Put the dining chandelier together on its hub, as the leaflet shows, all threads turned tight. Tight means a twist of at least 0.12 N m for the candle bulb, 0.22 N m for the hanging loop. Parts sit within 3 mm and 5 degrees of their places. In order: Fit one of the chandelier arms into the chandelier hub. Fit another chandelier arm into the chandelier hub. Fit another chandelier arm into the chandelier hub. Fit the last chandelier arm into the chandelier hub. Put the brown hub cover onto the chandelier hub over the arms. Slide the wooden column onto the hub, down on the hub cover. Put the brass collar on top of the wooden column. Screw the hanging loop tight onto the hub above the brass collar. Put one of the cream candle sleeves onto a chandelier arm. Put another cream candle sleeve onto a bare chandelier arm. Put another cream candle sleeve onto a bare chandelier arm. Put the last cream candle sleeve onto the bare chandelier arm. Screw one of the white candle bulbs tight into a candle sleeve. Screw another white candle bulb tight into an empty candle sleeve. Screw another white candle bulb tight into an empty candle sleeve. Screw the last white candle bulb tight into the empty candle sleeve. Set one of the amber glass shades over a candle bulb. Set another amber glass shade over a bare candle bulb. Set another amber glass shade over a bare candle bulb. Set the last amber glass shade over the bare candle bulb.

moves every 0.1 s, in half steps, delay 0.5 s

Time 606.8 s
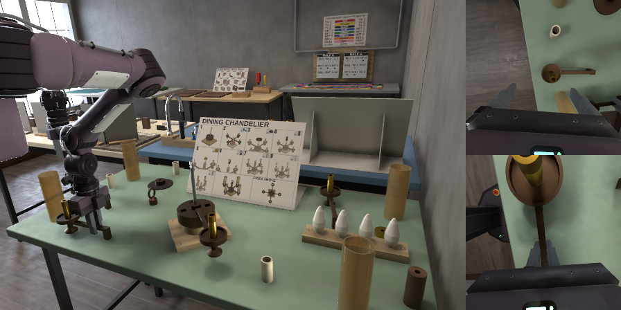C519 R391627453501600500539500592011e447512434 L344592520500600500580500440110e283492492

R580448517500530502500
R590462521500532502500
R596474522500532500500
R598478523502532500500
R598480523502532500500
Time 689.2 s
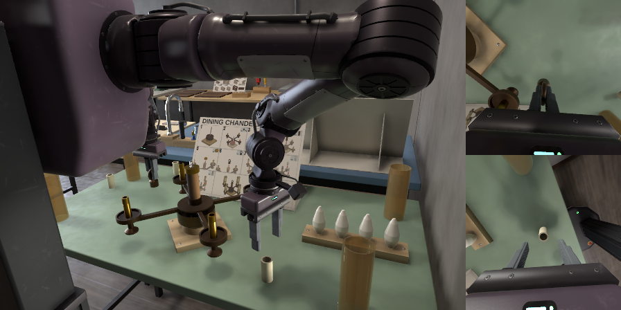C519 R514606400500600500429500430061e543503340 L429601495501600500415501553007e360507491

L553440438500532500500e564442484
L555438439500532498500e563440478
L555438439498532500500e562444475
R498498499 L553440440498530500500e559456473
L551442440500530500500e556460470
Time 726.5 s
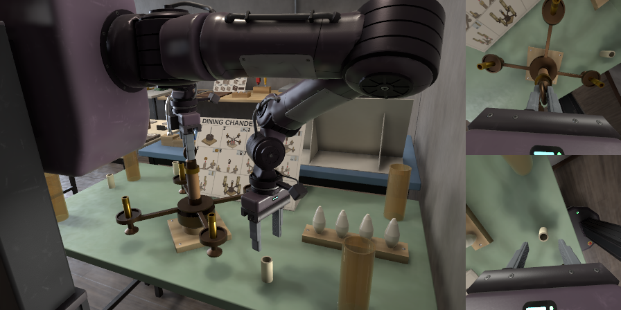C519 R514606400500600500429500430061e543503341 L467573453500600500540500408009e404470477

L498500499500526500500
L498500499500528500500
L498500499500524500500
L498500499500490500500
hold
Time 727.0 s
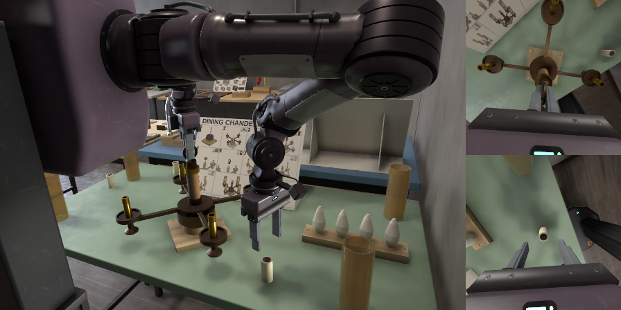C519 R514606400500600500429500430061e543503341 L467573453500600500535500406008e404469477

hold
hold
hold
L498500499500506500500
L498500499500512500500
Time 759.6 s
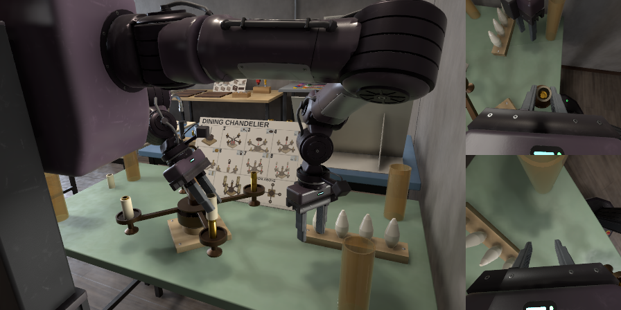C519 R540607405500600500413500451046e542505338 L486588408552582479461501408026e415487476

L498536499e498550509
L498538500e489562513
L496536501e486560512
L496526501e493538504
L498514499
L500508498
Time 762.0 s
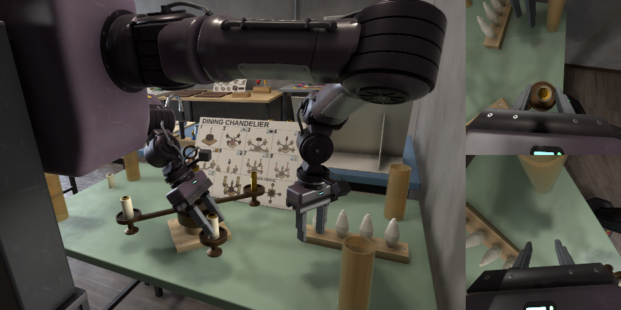C519 R540607404500600500413500451046e542505338 L486601408552583479461501408046e414503478

R513442478504542501500e473494455 L498446499
R524444465507554502500e462488446 L496426501500498500500
R535450456509562502500e455474443 L495410503500494502500e493472506
R540460447508564500500e452466446 L482410519503488505500e479442505
R546466443510564500500e449462453 L463418540502480508500e467428506
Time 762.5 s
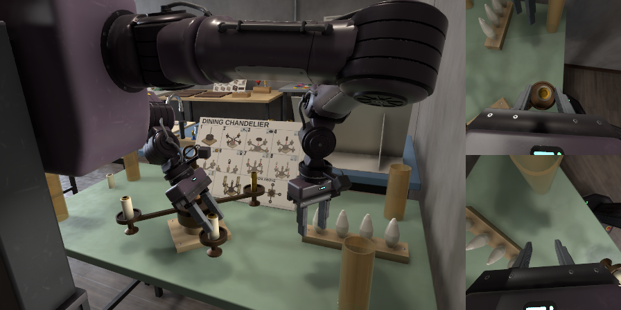C519 R541600404499600502408500462046e539505333 L485597409552582479461501408046e414501479

R550472442510566498500e448470457 L444444559502474510500e450442514
R549478441509566496500e449486461 L429478573502470510500e437468522
R549480441509564494500e453500466 L423506581503468512500e437484522
R551480438507564494500e456504472 L424522583501466512500e439494519
R553482438507566494500e461506475 L425526580501466512500
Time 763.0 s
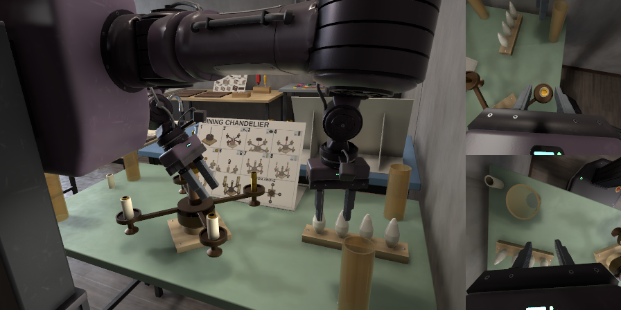C519 R551588391501599510402499518046e525498318 L482575413551585484470501405046e407486481

R552486436506566492500e467508481 L425528578501468514500
R552496436506566490500 L423528579499468515500
R552506436504566491500 L421528579497466513500
R543528442502564491500 L421528579499466511500
R536550452501564489500e506524501 L422528577497466513500
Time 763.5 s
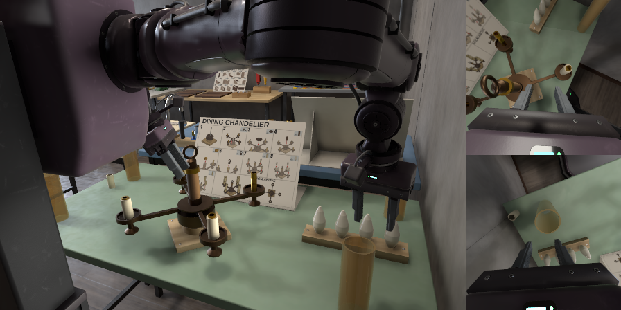C519 R566582375514598513431500572046e512497309 L462575435544590500500500400046e389481487

R523574468502554491500e514532505 L424528576497466513500
R512592481501538494500e524532513 L424528576497466511500e424504492
R504592491499522496500e526528514 L422528577495468512500
R498580499 L422526577495468512500
R496564499 L424526574494466510500e428530483
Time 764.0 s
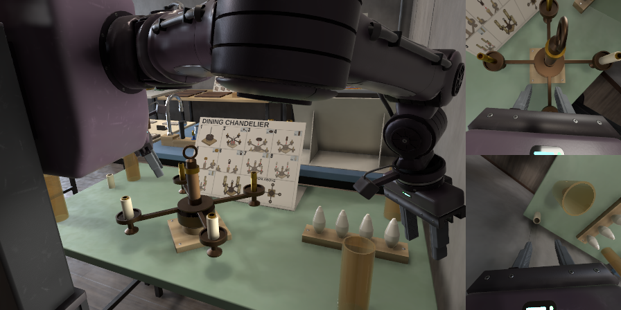C519 R579588359528596504487500599046e508500307 L441583456531594510531500405046e367484489

R496548499 L421526573492466510500e431536480
R496526499 L421526573492468510500
R498508499 L424526574492468508500e452528479
R498500500 L424526574492466508500e456530480
L423526572492466508500
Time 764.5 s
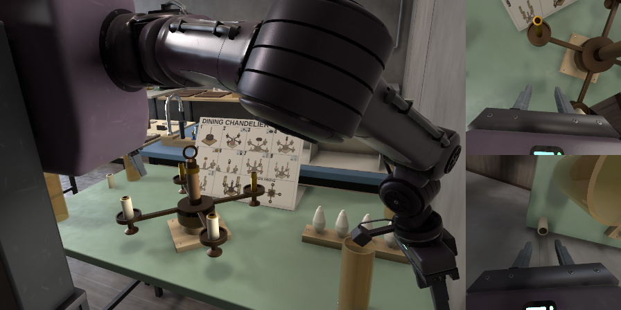C519 R581612356531595498506500600046e515507310 L419592480516598512562500421046e345488486

L425526572492468508500
L427526573491468506500e484520492
L430524569491472504500e493522496
L435522561493478504500
L445518555497484503500
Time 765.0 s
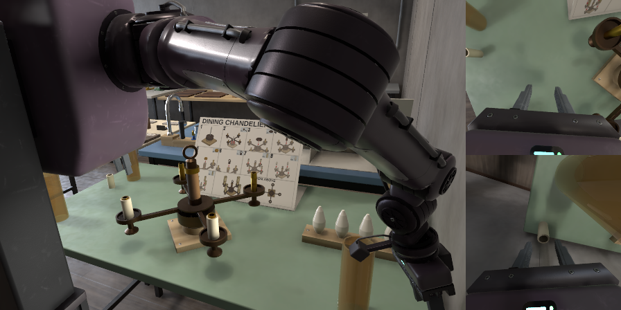C519 R581615356531595498506500600046e516508311 L400599498506600508581500442046e332495480

L454514546496488501500
L468510530498492500500
L486504512
hold
hold
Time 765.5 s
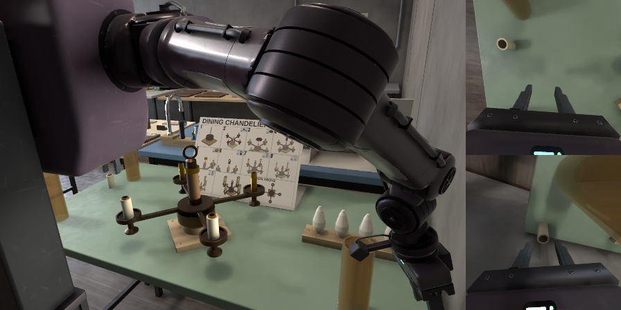C519 R581615356531595498506500600046e516508311 L381606518500600500593500464046e330499479

hold
hold
hold
L500498500
hold
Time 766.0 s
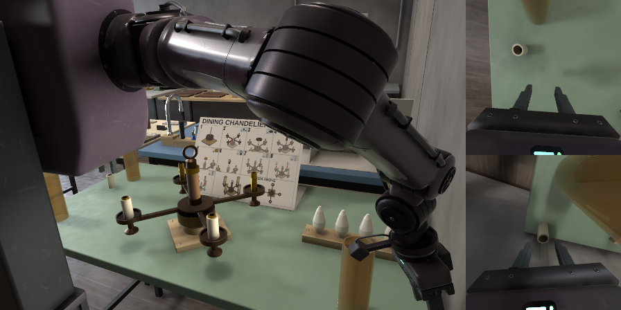C519 R581615356531595498506500600046e516508311 L378607520500600500594500466046e330500479

hold
R500512500
R502526500
R501536498
R500540498
R498534499
R498524499
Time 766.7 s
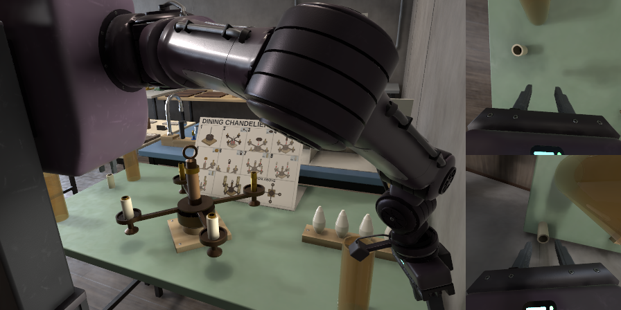C519 R581616356531595498506500600046e516508312 L379606521500600500594500466046e330500479

R498510499 L498500499
hold
hold
hold
R500500498500500500473
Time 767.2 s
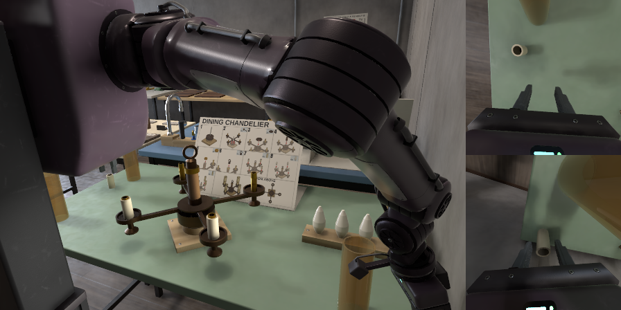C519 R581625356531595498506500600046e520511315 L379606521500600500594500466046e330500479

hold
hold
R498498499
hold
hold
hold
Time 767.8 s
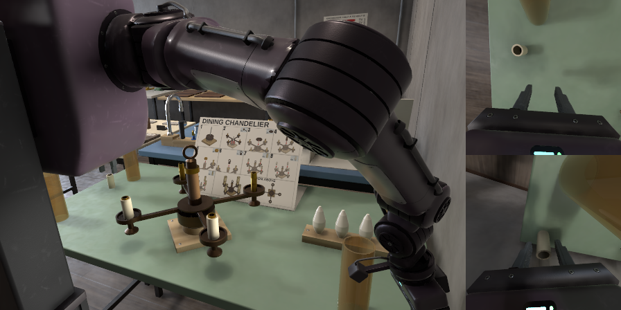C519 R581626356531595498506500600046e520511315 L379607521500600500594500466046e330500479

hold
R498496499500500498492
R498484500
R498466500500500500500
R498446500e482488486
R498430499e475486481
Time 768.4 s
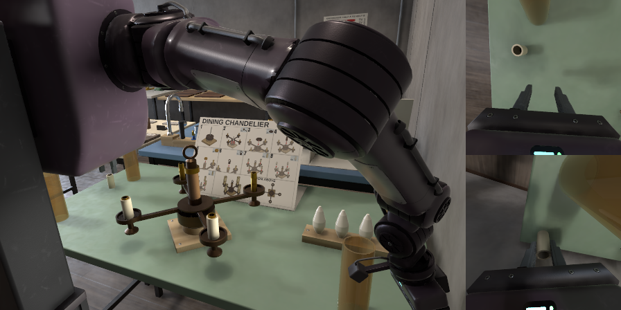C519 R581626356531595498506500600026e520511315 L379607521500600500594500466046e330500479

R498414499
R498400499
R500392498
R498390500500498500500e478476485
R493392512500490500500e483482488
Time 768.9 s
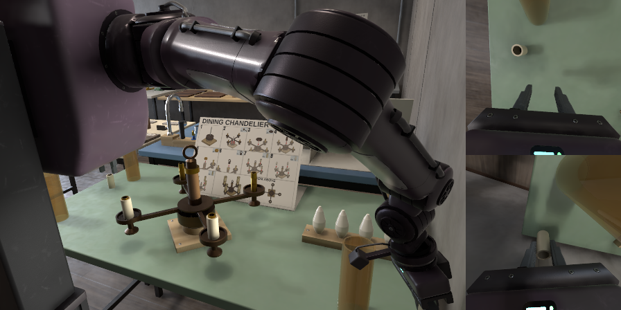C519 R581615356531595498506500600026e516508311 L379607521500600500594500466046e330500479

R486398526500480500500e489468497
R471416548500470500500e498460500
R456438573500462502500e505470503
R446464590500458502500e516488508
R443486596500458500500e529484516
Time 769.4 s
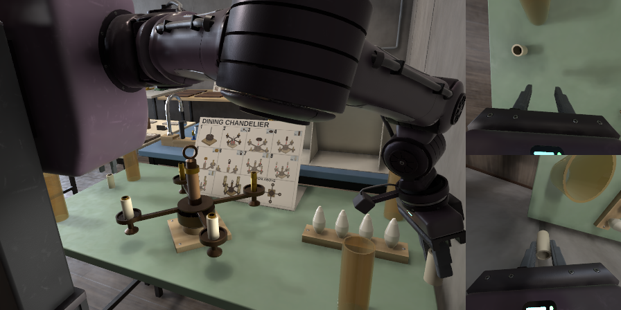C519 R580583358532595500500500600026e509501307 L379607521500600500594500466046e330500479

R441500597502458500500e537478524
R440504597502458501500
R439504595502458501500
R441504595502458500500
R441504595500458500500
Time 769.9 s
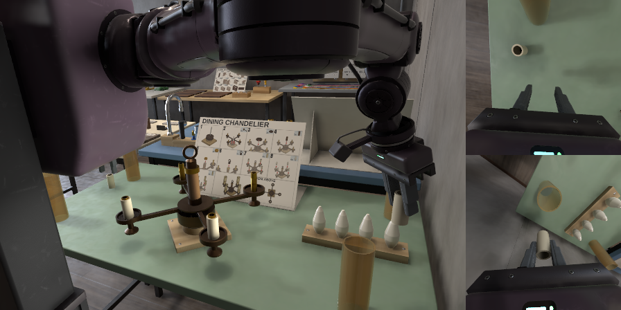C519 R569572377530595509468501595026e511494309 L379607521500600500594500466046e330500479

R439504595500460500500
R439506595500460502500
R439504595502458501500
R441504595502458500500
R440504593500458500500
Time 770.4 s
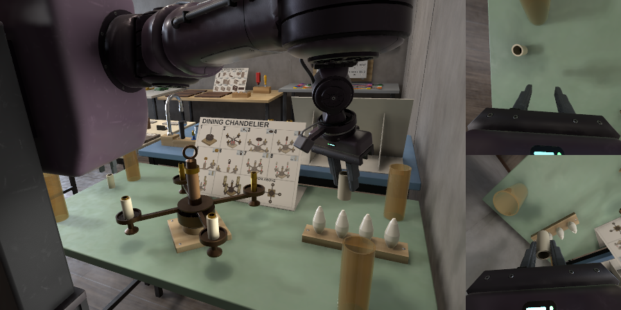C519 R551573407522595521431500572026e525493318 L379607521500600500594500466046e330500479

R438504591500458500500
R437504594502458500500
R439504593500458502500
R439502593500460502500e526520613
R440504591502460500500e515510612
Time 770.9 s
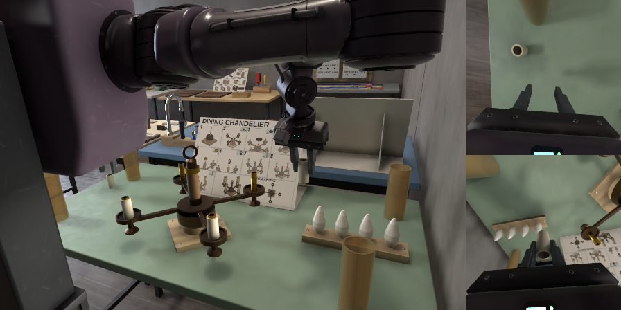C519 R537575431513595528410499543026e543498340 L379607521500600500594500466046e330500479

R443506586502464500500
R450512574500472500500
R461520557500480500500
R477524532502488500500
R492520510
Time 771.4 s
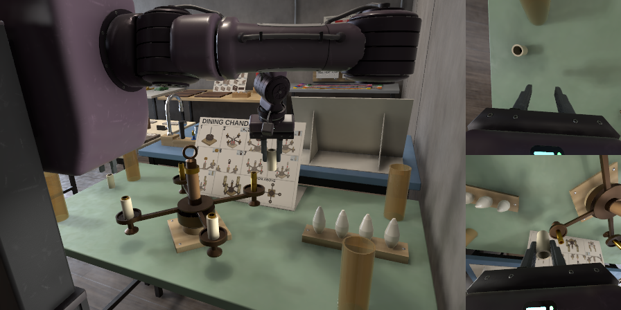C519 R520577457501595531400499505026e551504369 L379607521500600500594500466046e330500479

R498514500
R500510498
R500506498
hold
hold
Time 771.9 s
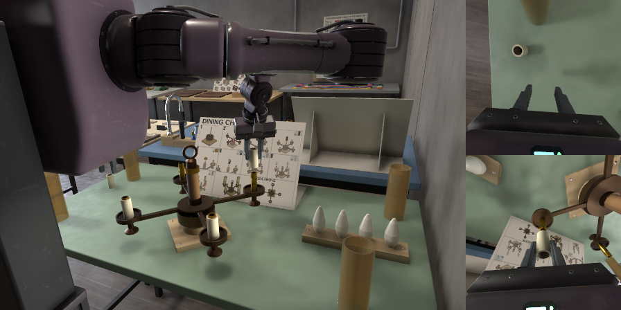C519 R511582471496595531401499489026e550507385 L378607521500600500594500466046e329500479

hold
hold
hold
R501498498
R503498495
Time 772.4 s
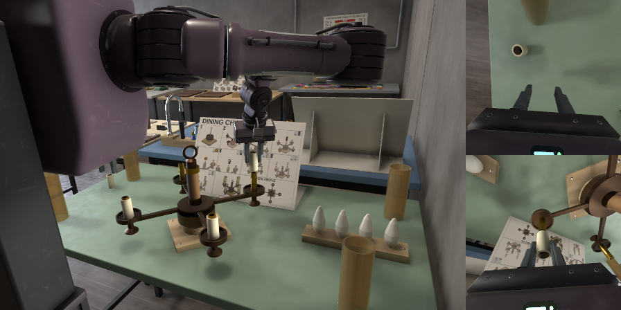C519 R511584471496595531401499489026e550508385 L379607521500600500594500466046e330500479

hold
hold
hold
hold
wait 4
R500502498
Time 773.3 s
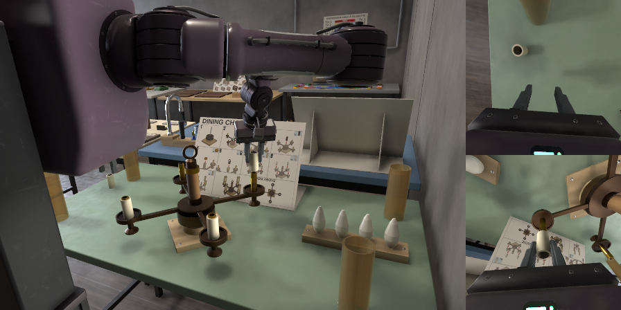C519 R512583470496595531401499489026e550508385 L379607521500600500594500466046e330500479

R498506499
R498508499
R500508498
R500508498
R500508498
R499508496
R499508496
R500504498
hold
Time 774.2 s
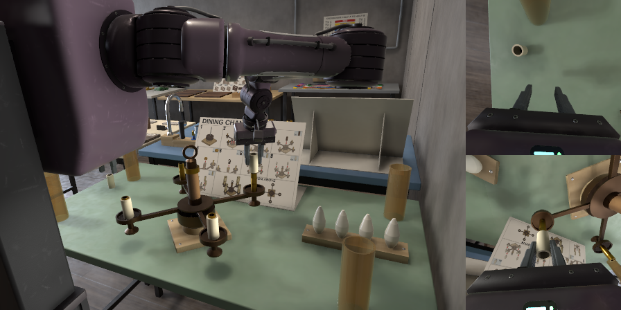C519 R511586471496595531401499489026e550509385 L379607521500600500594500466046e330500479

R500500498
hold
hold
R500508498
R500520498
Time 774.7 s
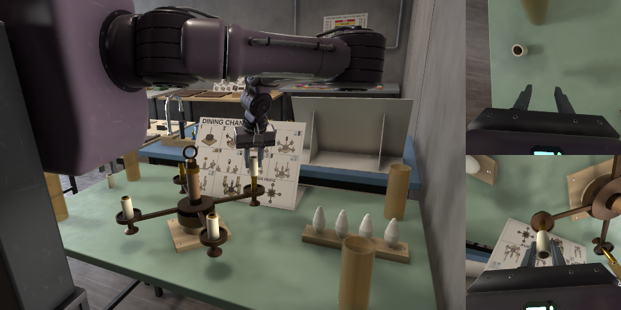C519 R511588471496595531401499489026e550509385 L379607521500600500594500466046e330500479

R500532498
R500538498
R499538496
R499534496
R500524498
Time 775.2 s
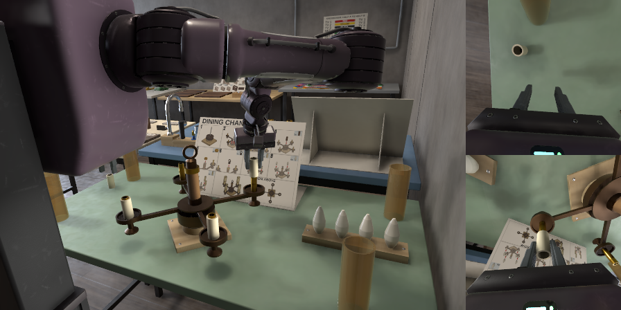C519 R511590471496595531401499489026e550510385 L379607521500600500594500466046e330500479

R500514498
R500508498
R500506498
R500504498
hold
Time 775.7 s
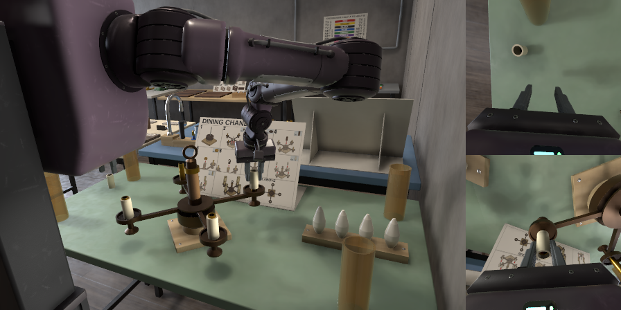C519 R511599471495595531401499489026e549514386 L379607521500600500594500466046e330500479

hold
R500500498500498500520
hold
R501500498500500500500
hold
R500498498
hold
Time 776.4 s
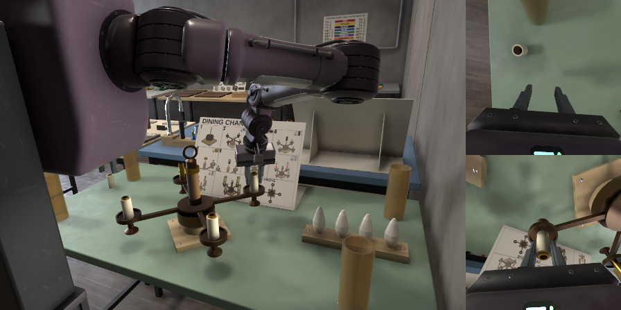C519 R511601471495595531401499489026e549514386 L379607521500600500594500466046e330500479

R500492498 L496500507500496500500
R500482498 L488502526500488500500
R500468498 L480506544500476500500
R500452498 L470508561500464500500
R512444489498490500500 L468514570500458500500
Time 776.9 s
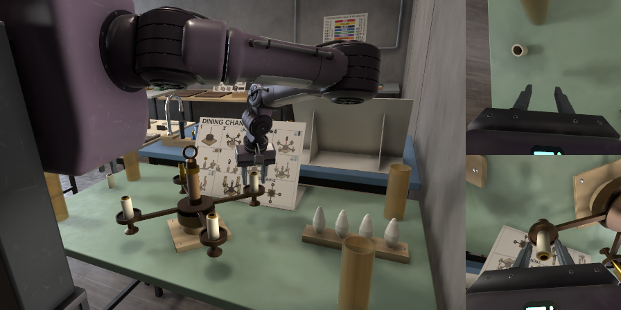C519 R511601471495595531401499488046e549514386 L379607521500600500594500466046e330500479

R533446473496470499500e507470471 L468518570500458500500
R552460460493452498500e507472461 L474524554500464500500
R563484454491440498500e504480466 L485528532502474501500
R566500451491436496500 L493522514502486501500
R566506451492436494500 L497510505
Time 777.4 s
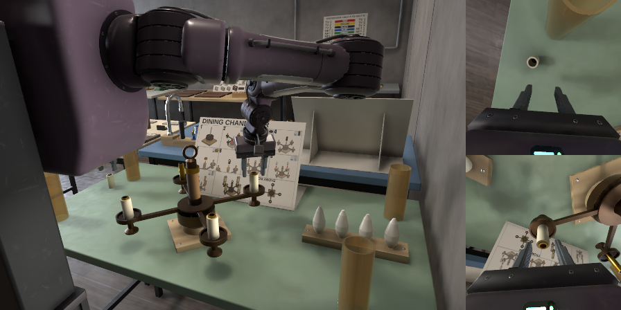C519 R512592470494595530401499485046e550511384 L372609534500600499600500491046e335502482

R564506451492434494500
R564506451494434493500
R567506453496434491500
R569506452496434491500
R569506452496434491500
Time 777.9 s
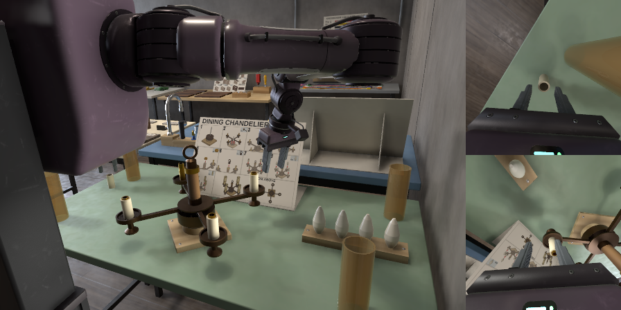C519 R529587458485597517423499437046e551506374 L369615543500600499599500512046e341507485

R569506452498434490500
R569506454500434490500
R569506454501434489500
R570506456501434489500
R570506456503434489500
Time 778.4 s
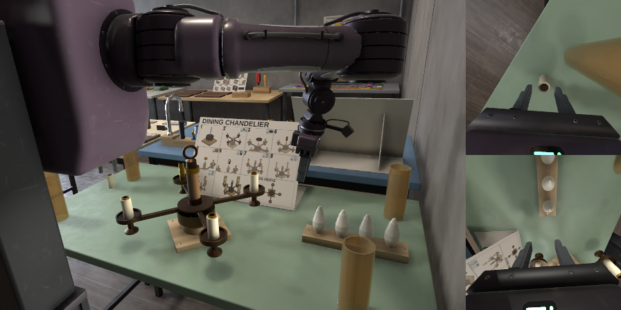C519 R547589445486599503474499403046e551504372 L369615543500600500599500511046e341507485

R566504457504438491500
R562504460504444493500
R555504466502456493500
R546504470503468495500
R530502478501480498500
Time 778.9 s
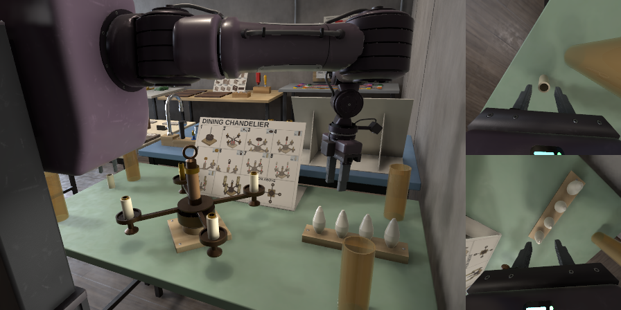C519 R569592432496600498541500409046e551504366 L369615543500600500599500511046e341507485

R514500488
R501498498
hold
hold
hold
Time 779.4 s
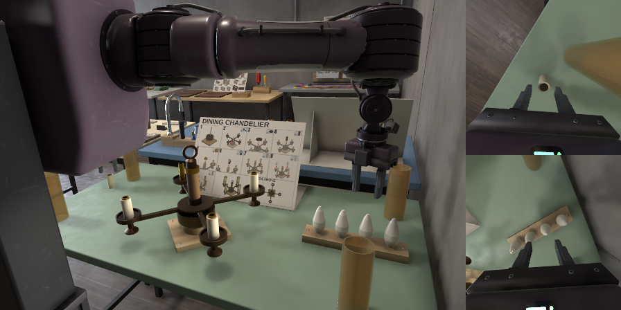C519 R581593425500600499567499426046e550503361 L369615543500600500599500511046e341507485

hold
R496498499
hold
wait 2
L499512496
L499526496
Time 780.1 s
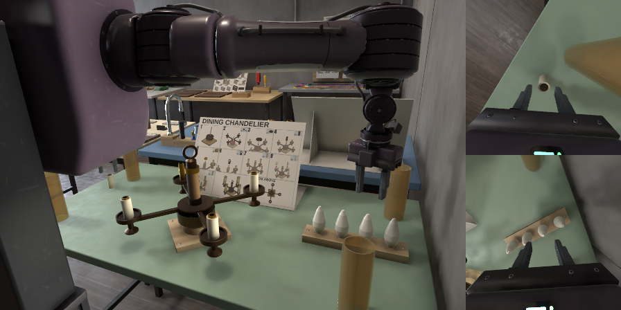C519 R581593425500600499567499426046e550503361 L369615543500600500599500511046e341507485

L500536498
L500538498
L500534498
L498524499
L497512497
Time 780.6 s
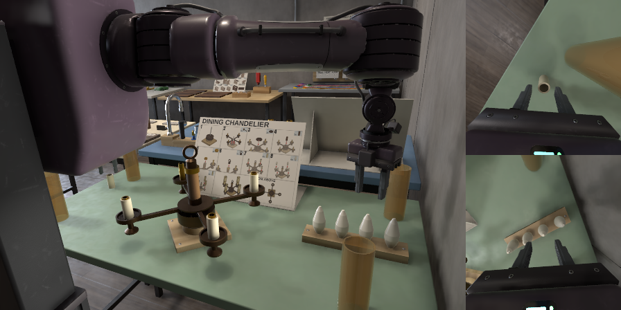C519 R581593425500600499567499426046e550503361 L369619543500600500599500511046e342509485

hold
hold
hold
L500498498500500500473
hold
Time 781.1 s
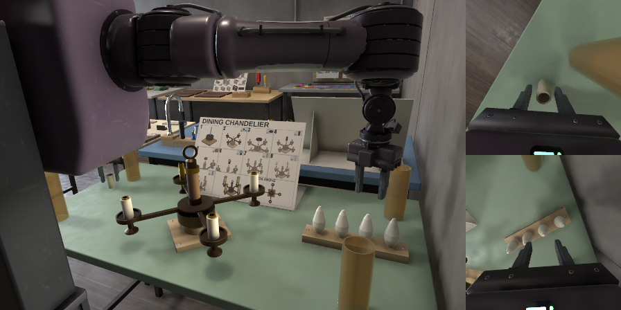C519 R581593425500600499567499426046e550503361 L369626543500600500599500511046e346513486

hold
hold
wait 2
L498498499
L498486499500500500492
L501472498
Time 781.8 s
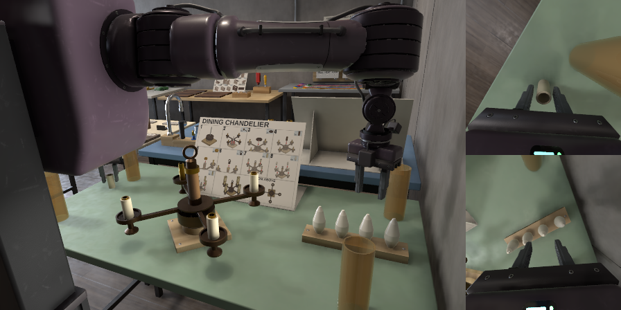C519 R581593425500600499567499426046e550503361 L369626543500600500599500511027e345513486

L512458491
L527448483
L549448472
L565452461e500474500
L575456455e509474504
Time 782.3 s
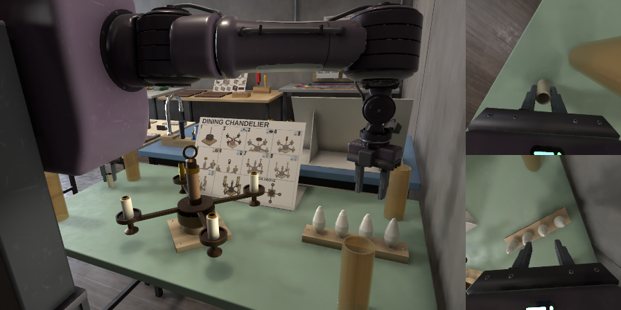C519 R581593425500600499567499426046e550503361 L370622543500600500599500511026e344512486

L581458453498498499500
L583460453
L583458453
L581458451
L583458451
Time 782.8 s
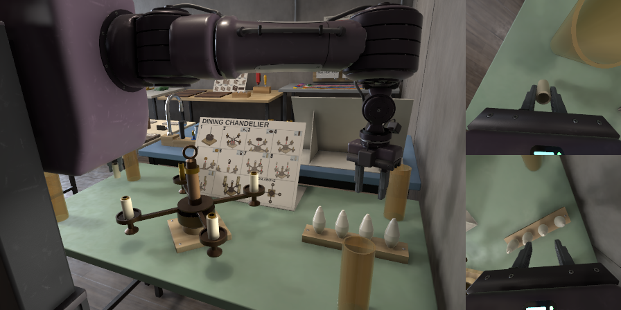C519 R581593425500600499567499426046e550503361 L386609534500600500599500512026e341504485

L581460453
L581460453e553482514
L581460453e561468514
L581458453e564458511
L581458453e570462508
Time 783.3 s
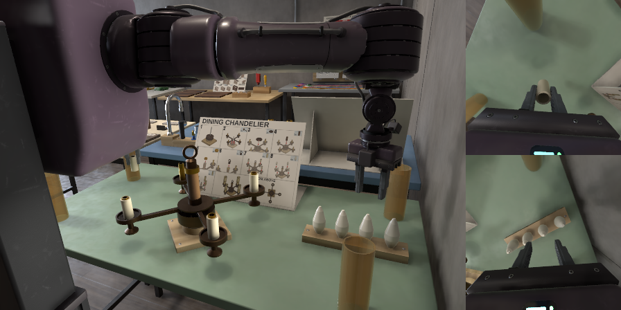C519 R581593425500600499567499426046e550504361 L409598521500600499599500512026e348501488

L581460453498500499500e573460503
L581460453e574462498
L575464455e573476496
L567476461e565492496
L554490468e552498495
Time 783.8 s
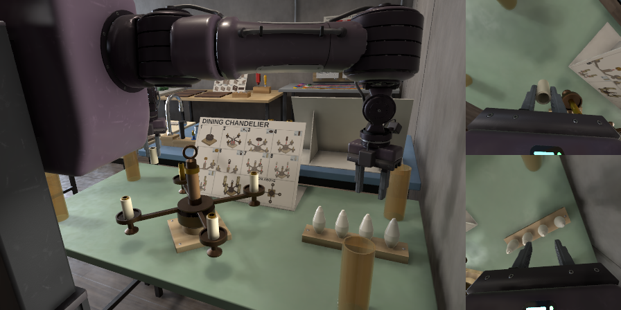C519 R581593425500600499567499426046e550503361 L430588510500600499599500512026e363492491

L530504480e536508497
L510512491
L499514496
L498512499
hold
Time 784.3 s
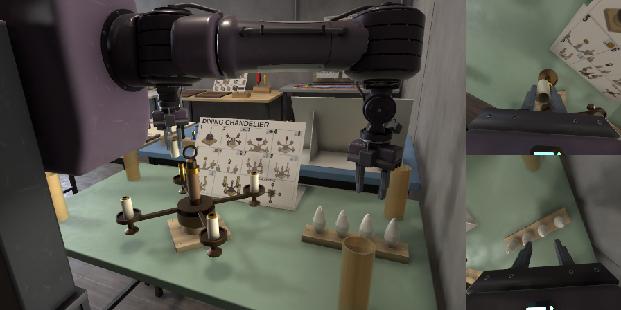C519 R581593425500600499567499426046e550503361 L451581498501600498599500512026e380486490

hold
hold
hold
hold
hold
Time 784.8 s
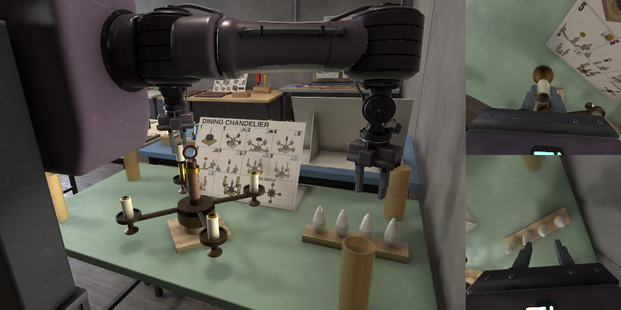C519 R581593425500600499567499426046e550503361 L452584498501600498599500512026e382488490

L496498499
hold
L496498499
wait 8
L497502497
L497506497
L497510497
L498508499
L498508499
L498506499
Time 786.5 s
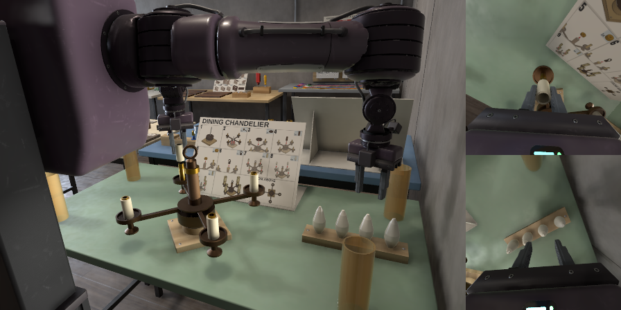C519 R581593425500600499567499426046e550503361 L452584498501600498599500512026e382488490

L498506499
L498508499
L497508497
hold
L496500499
